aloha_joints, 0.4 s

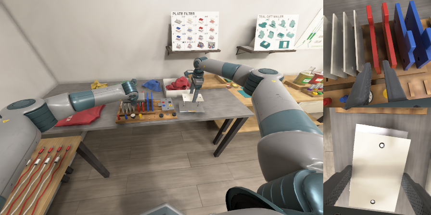R joints 92 48 -96 64 -87 86 -55, 720 -479 119, 1 0 -100, 94 -33 1, 99. L joints 86 12 -94 85 -126 70 -111, 768 -52 113, 56 -12 -82, -21 -98 0, 23. Torso joints 678. Base. Head -18 41. Camera 137 -29 612, 72 -24 -66, -31 -95 0
[1.500, 0.204, -1.643, 1.492, -2.205, 1.217, -1.933, 0.18, 1.605, 0.840, -1.676, 1.116, -1.516, 1.498, -0.959, 0.77, 0.678, 0.000, 0.000, 0.000, -0.319, 0.712]

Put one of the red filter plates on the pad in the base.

[1.471, 0.180, -1.654, 1.412, -2.214, 1.170, -1.965, 0.15, 1.512, 0.828, -1.680, 1.091, -1.536, 1.406, -0.970, 0.70, 0.678, 0.000, 0.000, 0.000, -0.319, 0.712]
